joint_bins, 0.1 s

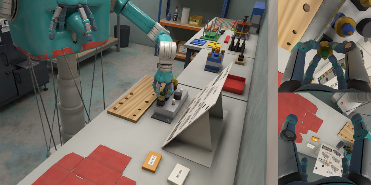R joints 97 60 -62 103 111 -104 -22, 416 -199 1242, 0 0 -100, 0 100 0, 126, tips 0 -73 123, 72 0 123, 0 72 123, -72 0 123. L joints 50 32 -48 84 -123 96 147, 491 187 907, 0 0 -100, -14 99 0, 27, tips 0 21 123, 20 0 123, 0 -20 122, -21 0 122. Torso joints 540. Base. Camera 1009 -571 1434, -57 65 -50, 73 68 6

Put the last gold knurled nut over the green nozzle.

128 128 128 128 128 128 128 255 128 128 128 128 128 128 128 128 128 128 128 128 132 131 121 128 134 124 88 25 128 128 127 127 128 127 128 129 127 129 128 127 128 128 128 128
